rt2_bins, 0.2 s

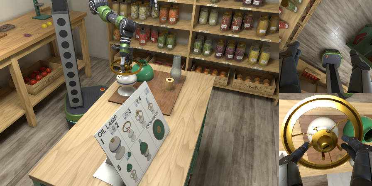R 261 -760 198, 5 9 -99, 50 86 11, 83, tips 0 -51 145, 12 49 147, -12 49 146. L 718 220 256, 4 0 -100, 0 -100 0, 126, tips 0 75 145, 12 -74 147, -12 -74 147. Base. Camera 43 -2011 886, 19 80 -57, 97 -23 0

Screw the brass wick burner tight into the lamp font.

0 129 128 126 128 129 178 86 128 128 128 128 128 128 128 128 128 128 128 128 128 128 128 0 128 128 128 128 128 128 128 128 128 128 128 128
